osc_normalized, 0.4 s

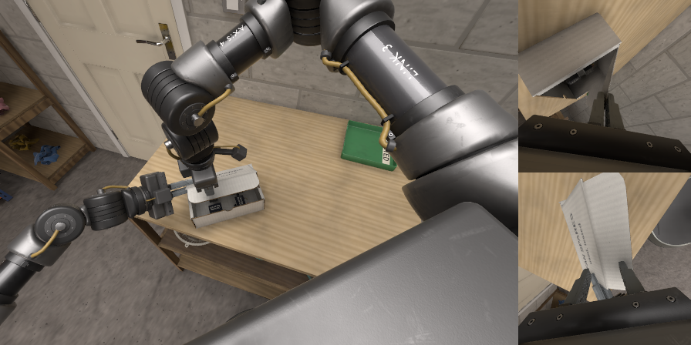R 481 -49 184, 21 -2 -98, -97 9 -21, 51. L 532 -7 124, 25 -89 -39, 68 -13 72, 5. Base. Head -24 53. Camera 116 -30 667, 55 -25 -80, -41 -91 0

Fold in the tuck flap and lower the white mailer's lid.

[0.084, -0.006, -0.180, 0.000, 0.000, 0.000, 0.08, -0.033, 0.003, -0.017, -0.006, -0.077, -0.003, 1.00, 0.000, 0.000, 0.000, 0.000, 0.000]
